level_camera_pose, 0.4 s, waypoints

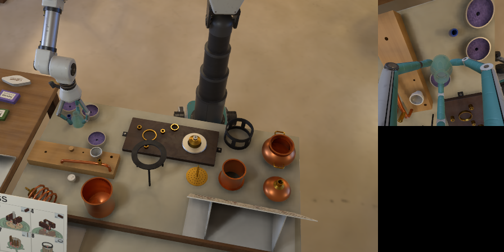R -396 1255 993, -1 100 0, 80 1 59, 42, tips 0 -28 199, 25 15 199, -23 13 199. Base. Camera 1365, 4 79 61, 100 -6 0
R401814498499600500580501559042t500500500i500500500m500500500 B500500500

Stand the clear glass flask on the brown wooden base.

R442812498500600500579500562028t500515496i479488493m522488492
